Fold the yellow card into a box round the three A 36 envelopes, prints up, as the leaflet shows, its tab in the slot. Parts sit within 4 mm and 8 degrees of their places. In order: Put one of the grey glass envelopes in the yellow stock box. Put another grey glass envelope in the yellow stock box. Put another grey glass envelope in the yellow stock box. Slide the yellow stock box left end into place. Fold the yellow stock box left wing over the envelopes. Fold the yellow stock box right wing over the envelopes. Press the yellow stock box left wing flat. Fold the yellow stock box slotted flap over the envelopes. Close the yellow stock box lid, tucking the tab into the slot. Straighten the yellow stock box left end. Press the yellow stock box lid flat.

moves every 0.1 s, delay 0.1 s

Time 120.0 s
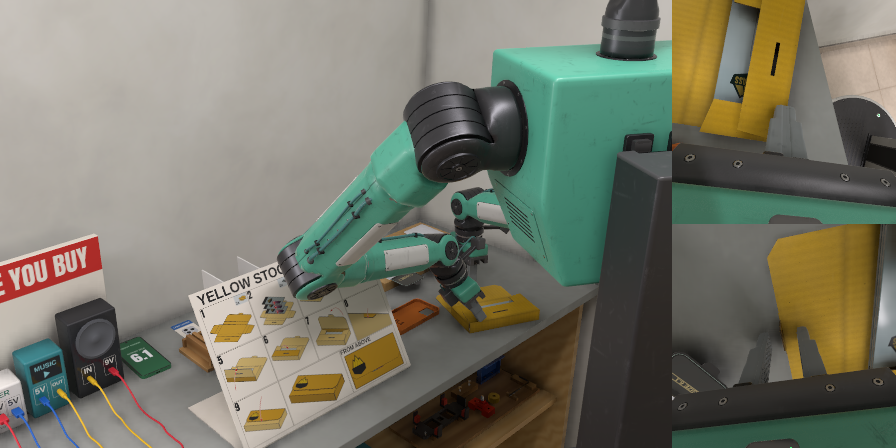C524 R580729680501600497533497406028e624650603 L582723632552584516534496406000e489654559

R501502499503500501500
R501501499
R500499500501500500496
hold
R501499499500500501496
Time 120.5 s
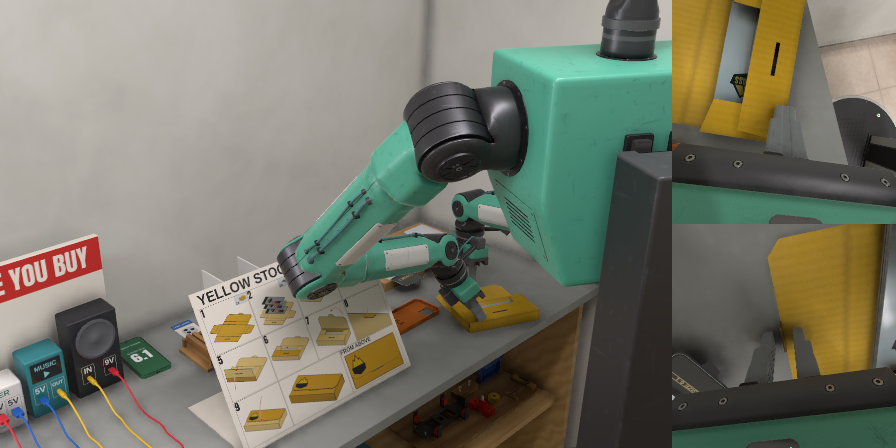C524 R579729680500600500533500405020e625651602 L582723632552584516534496406000e489654559

hold
R502499499500500500496
hold
R500499499500500500497
hold
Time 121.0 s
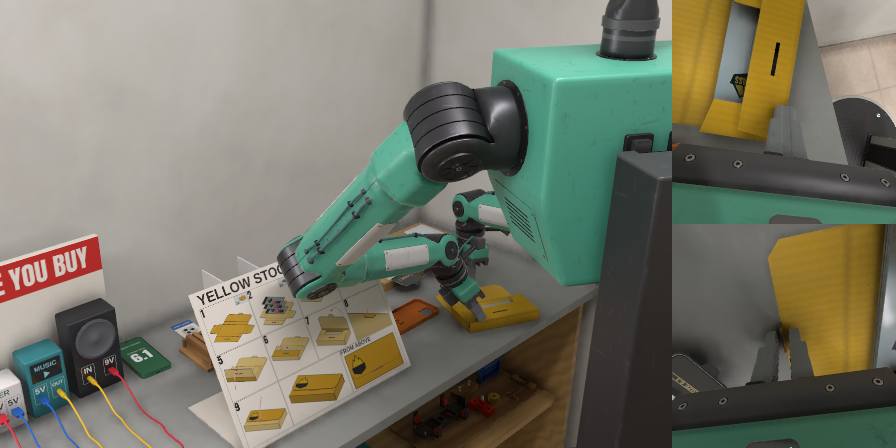C524 R580729680500600500533500405008e625651602 L582723632552584516534496406000e489654559

R501499499500500500497
hold
R502498499502500500497
R502493499510500503500
R502487498518500505500
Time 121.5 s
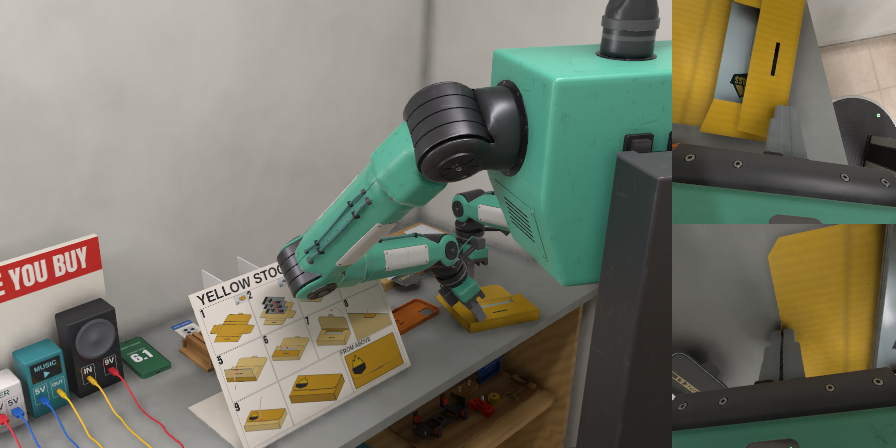C524 R579729680499600503533503406001e627656597 L582723632552584516534496406000e489654559

R503483496524500507500
R503481494527500508500e531535453
R503480491529500508500e535531453 L500503498
R503480488529499509500
R504480486529499509500
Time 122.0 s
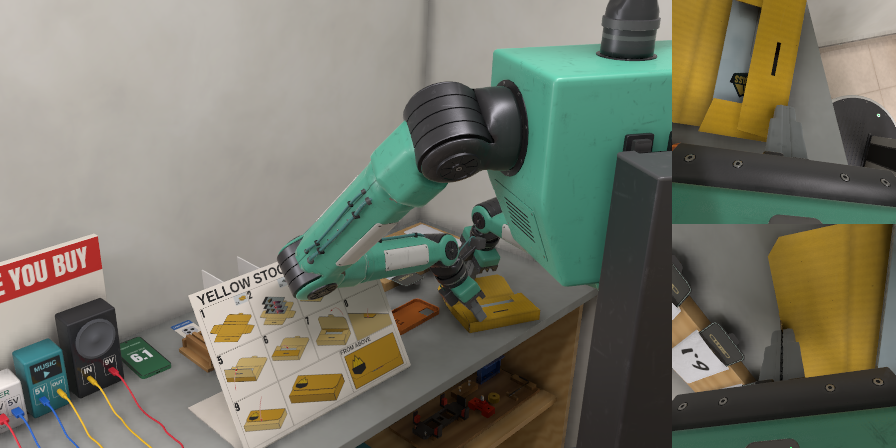C524 R581718677482583553527556421000e644675570 L582723632552584516534496406000e489654559

R505481485529500508500
R505484483528500508500
R505486483526499508540
R503491488517499505540
R501497494506499502540
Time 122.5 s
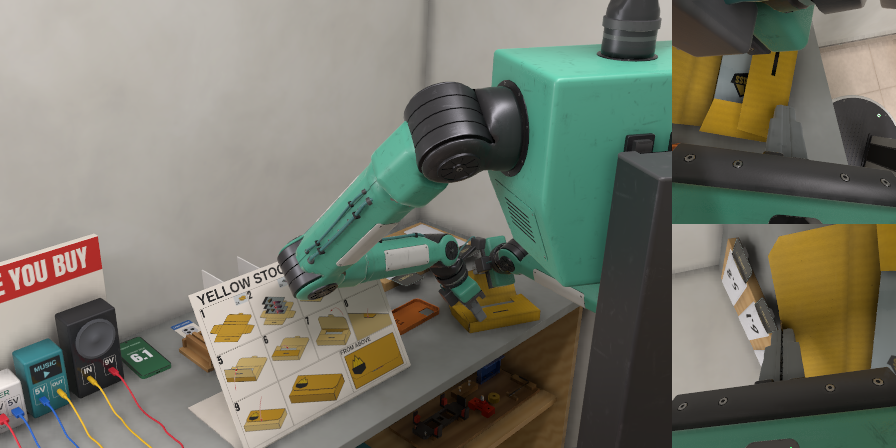C524 R584710669472549582516587453011e652680546 L582723632552584516534496406000e489654559

R500499499501500500540
R500500500500500500540
R500500499500500500530
hold
hold
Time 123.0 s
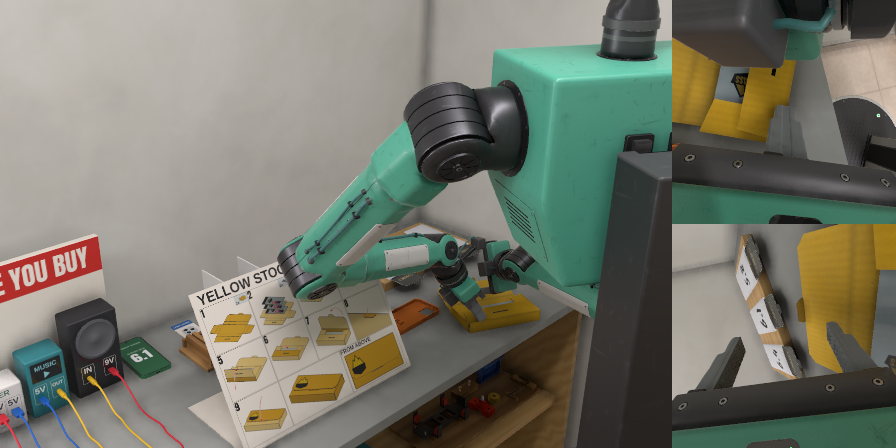C524 R584710669471547583515588455090e652680546 L582723632552584516534496406000e489654559

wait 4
R500500500
hold
hold
hold
R500503505484500495500e499497527
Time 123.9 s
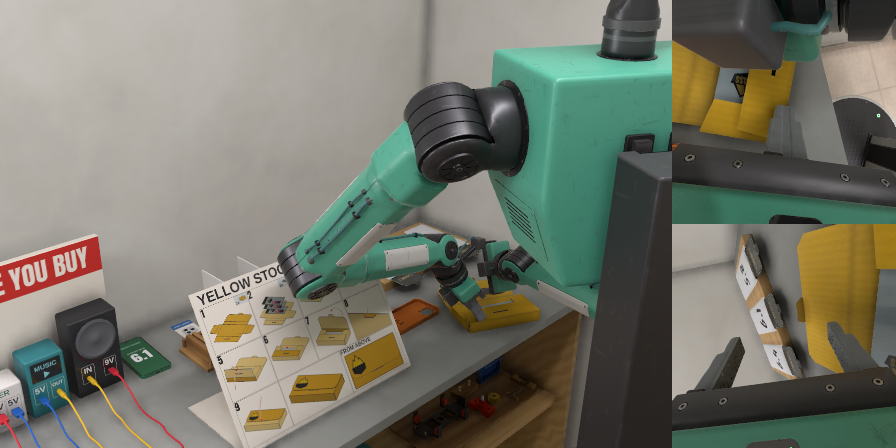C524 R584711669472550582516586452090e652680546 L582723632552584516534496406000e489654559

R499507509466500490500e492493554
R498508508457500487500
R498509504454500486500
R498508502456500487500
R498509502460500489500
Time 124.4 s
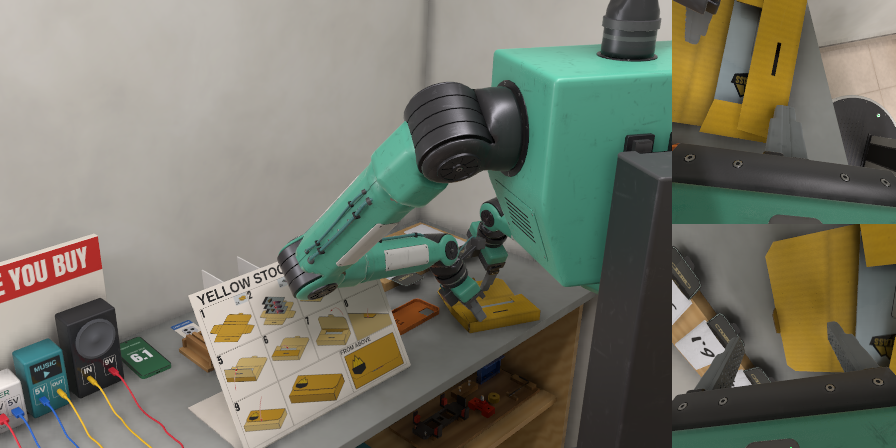C524 R582717673493597521532522408090e639670579 L582723632552584515534496406000e489654559

R499509502467500491500
R500509502475500493500
R501511501481500494500
R501512499484500495500
R503513494489500497500
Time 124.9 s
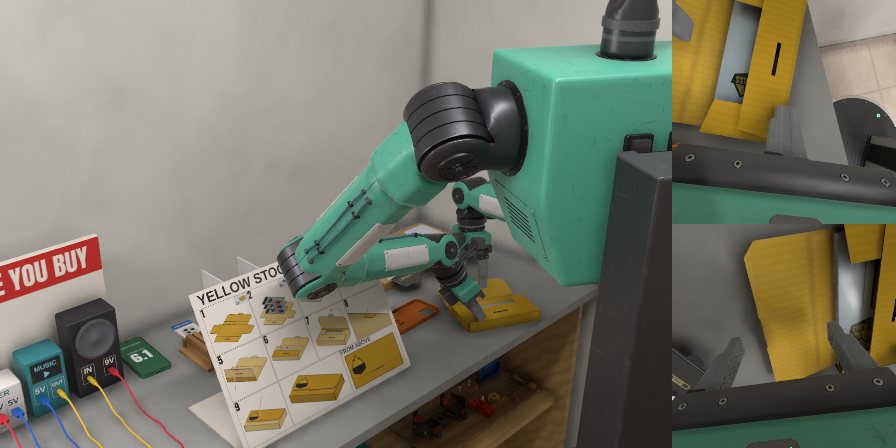C524 R581723674506598482532481407090e625648606 L582723632552584516534496406000e489654559

R504513490494500499500
R505509487
R504500486
R499489487499501503500
R495478489498502508489
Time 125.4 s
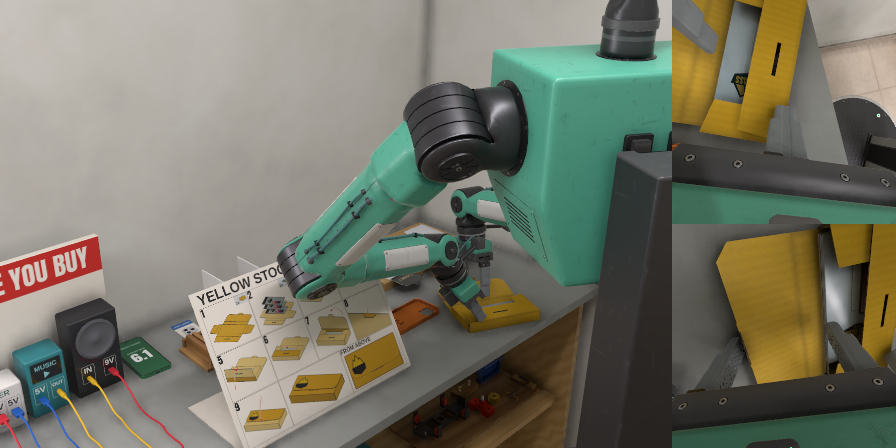C524 R582724668506597476532476408090e626651603 L582723632552584516534496406000e489654559

R498474489499503511500
R503475488500503513479
R506478486502502515500
R508483484504502516469
R509488481505502516500
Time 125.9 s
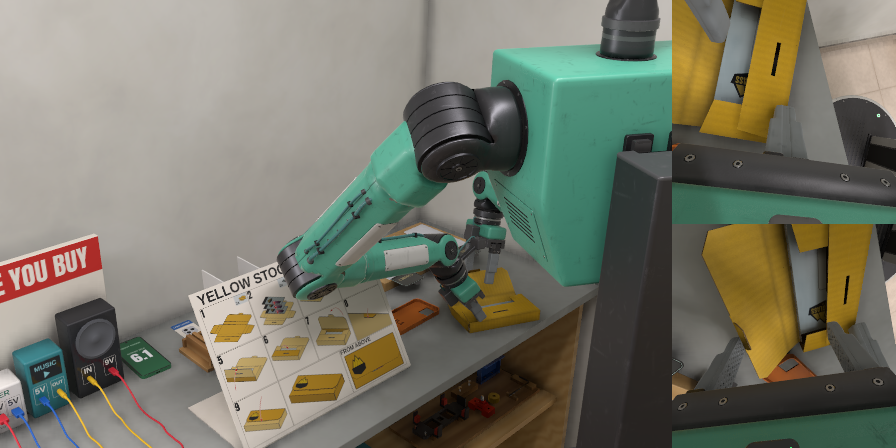C524 R584712662480595478533486407074e633664588 L582723632552584516534496406000e489654559

R510492480505502515478e508519466
R510496479504501514500
R509499479504500514492
R509502479504500511500
R508504479503500508494
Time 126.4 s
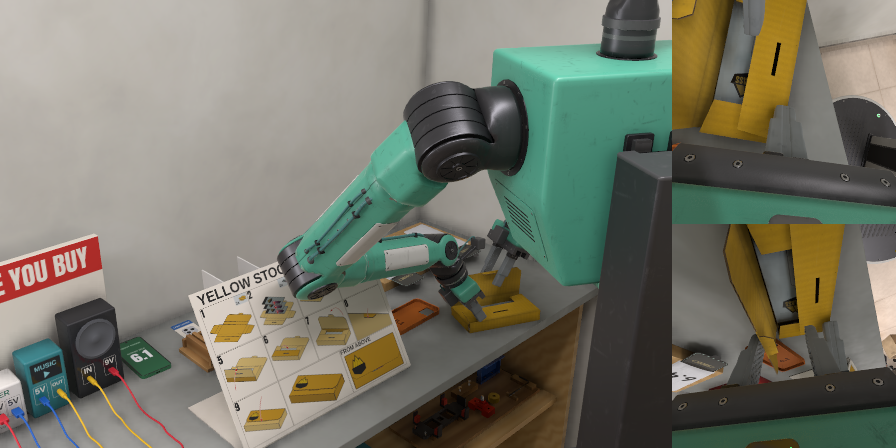C524 R589710651455588486533502406044e639674570 L582723632552584516534496406000e489654559

R506507480503500505500
R505510482504500503495
R504512485504500502500
R504513487504500501500
R503513490504500501500
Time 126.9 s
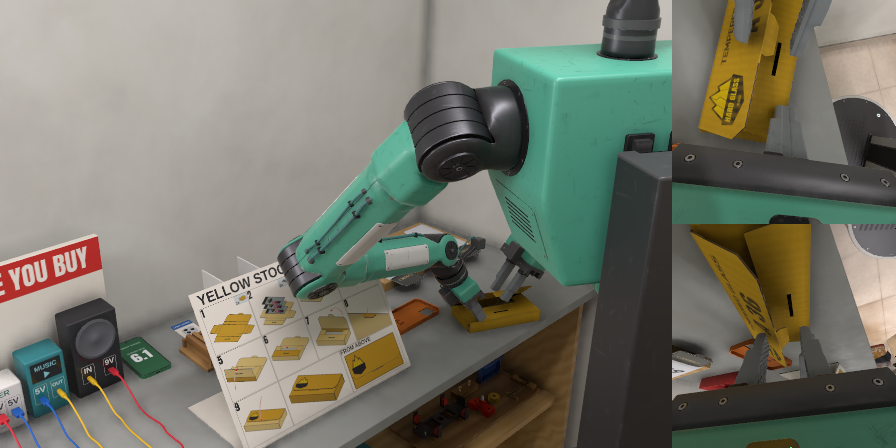C524 R592716643450586492532511406034e644677557 L582723632552584516534496406000e489654559

R502511493503500501500
R501506496502500500500
Re497500499
hold
hold
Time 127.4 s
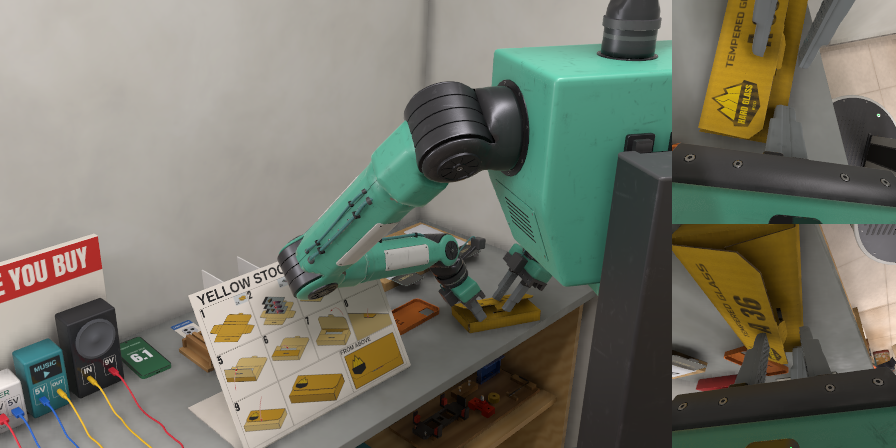C524 R593719641449586495532514406034e644678553 L582723632552584516534496406000e489654559

R500500501502500501494
R500500503504500502489
R500500503504500501500
R500500503504500501500
R499501502
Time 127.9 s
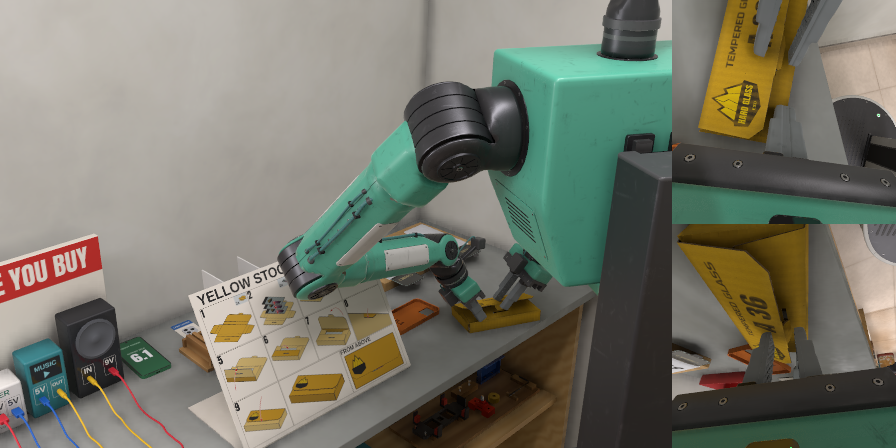C524 R592719642447585501532521408023e645678552 L582723632552584516534496406000e489654559

R499502503
R499502503
R500503502
R500503501
hold
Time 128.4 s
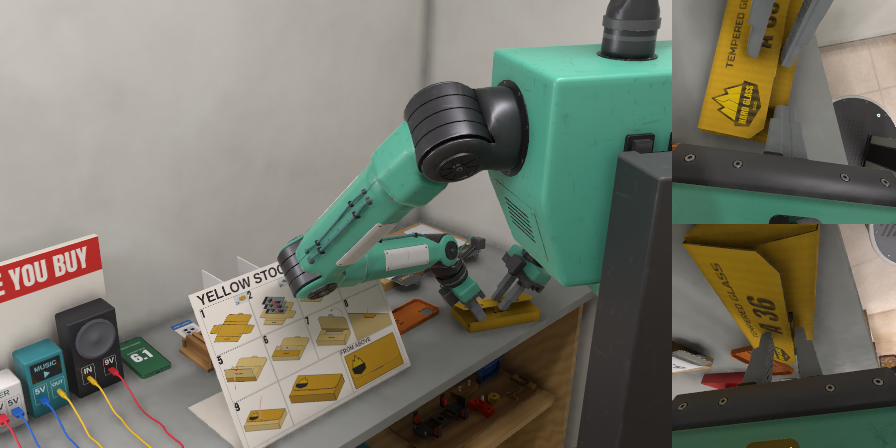C524 R592720644447585501532521408023e645678553 L582723632552584516534496406000e489654559

R501501500
hold
hold
hold
hold
R500500500499500500500
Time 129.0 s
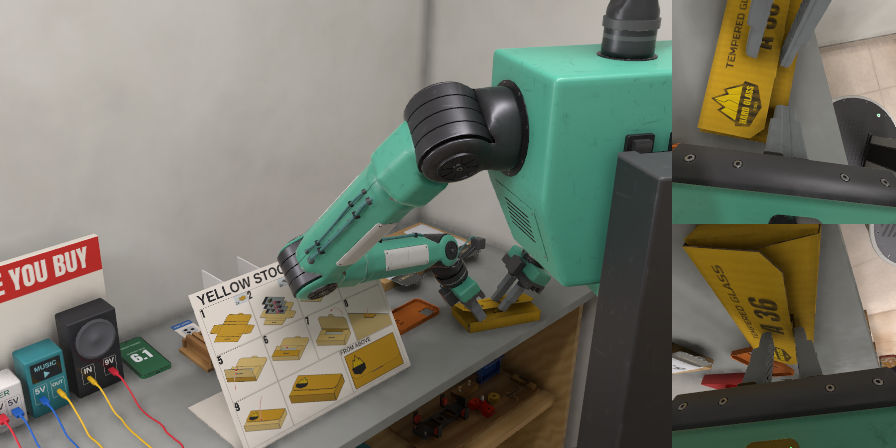C524 R592721644447585501532521408023e645678553 L582723632552584516534496406000e489654559

R500501500497500499500
R500501500497500499500
R500501500497500499504
hold
hold
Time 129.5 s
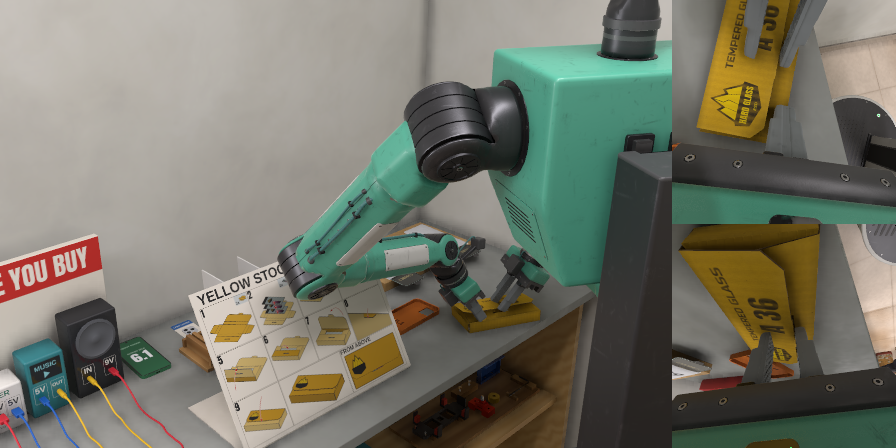C524 R591721644448586497532516407027e644678556 L582723632552584516534496406000e489654559

hold
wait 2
R501500499498500499500
R501501499496500499500
R500501500493500498500
R500501500491500497500
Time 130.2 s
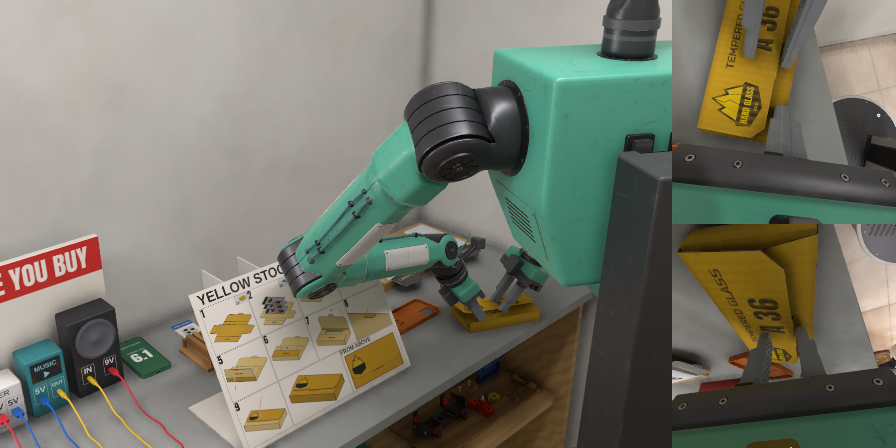C524 R592722644449586493532511406027e644677559 L582723632552584516534496406000e489654559

R500501500492500498500
R501502499494500499500
R501503499497500499500
R501504499 L500501498
R501504499 L500495498
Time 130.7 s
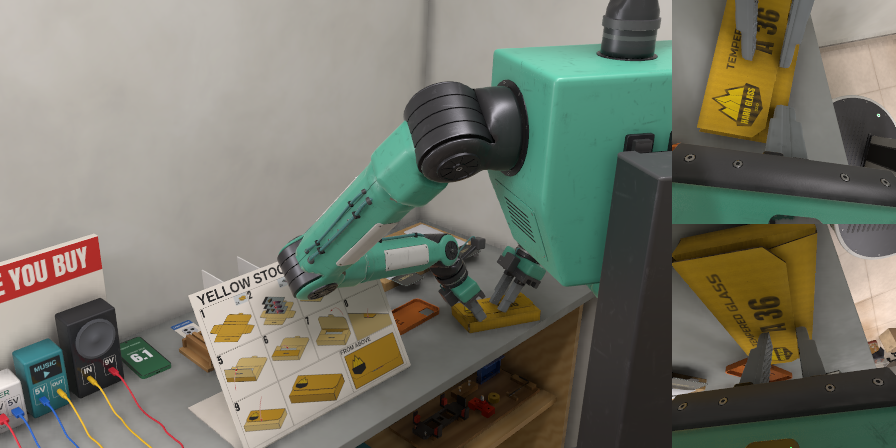C524 R591722644452586484533500406027e643676563 L582723632552584516534496406000e489654559

L500488499
R501504499 L500489500
hold
hold
hold
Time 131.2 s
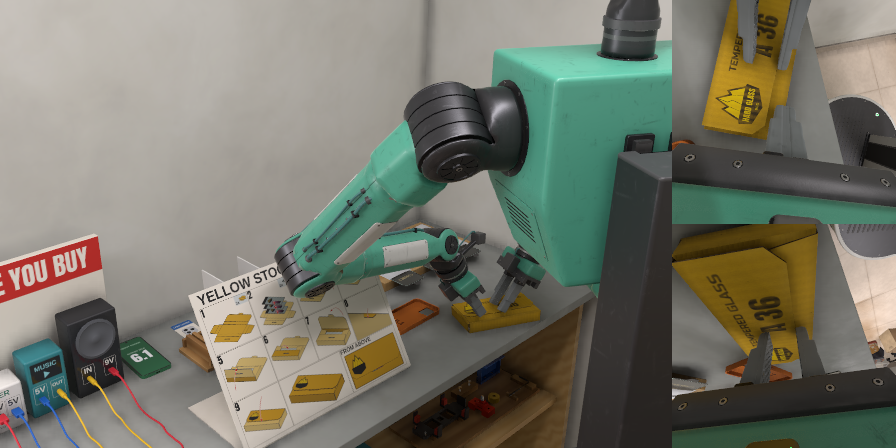C524 R591722644452586484533500406027e643676563 L581720632552584515534496406000e488653560

hold
hold
L502500500
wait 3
L488500504503502506500
L475502508505503512500
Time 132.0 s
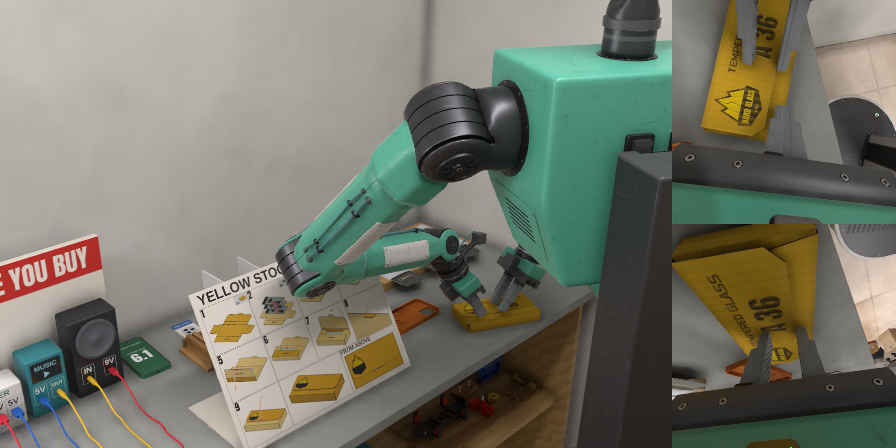C524 R591722644452586484533500406027e643676563 L581720632551585516534497406000e488653560

L471504510505502514500
L474506511505500513500
L480508510505500509500
L487511507504500505500
L494512504
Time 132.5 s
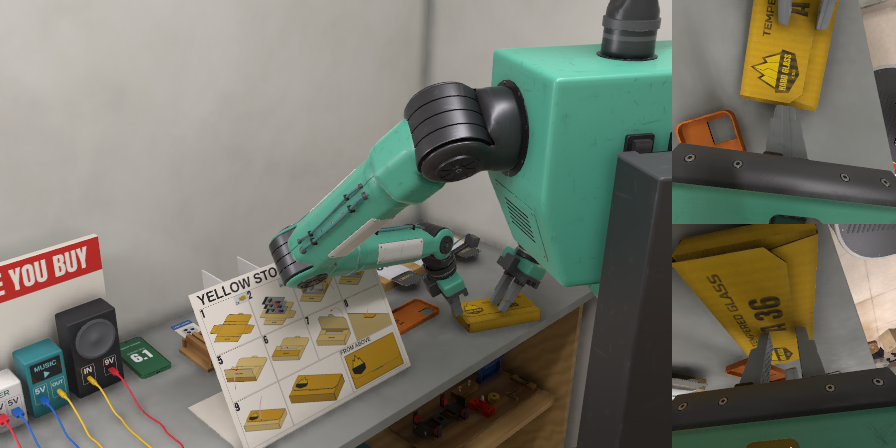C524 R591722644452586484533500406027e643676563 L568724637533592522531512406000e486650561

L500511501501500501500
L505507500
L507504501
L507501501
L506500501
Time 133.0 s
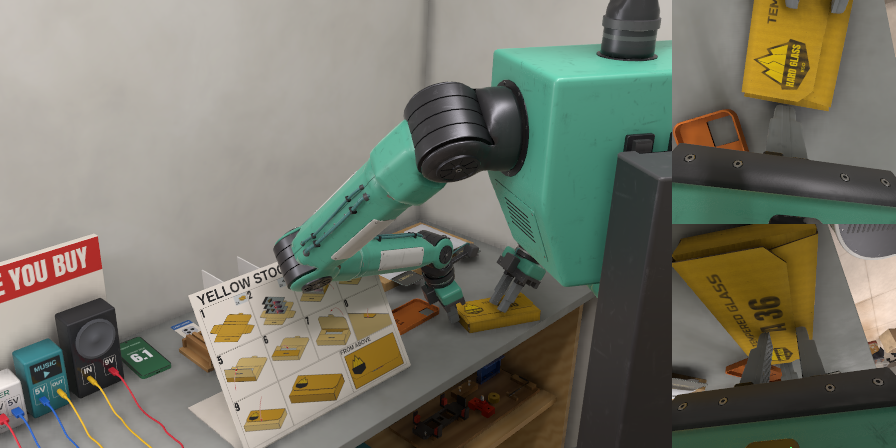C524 R591722644452586484533500406027e643676563 L568728638531592524531514406000e488652562

L505499501
L505499501
hold
L505498500
L505498500
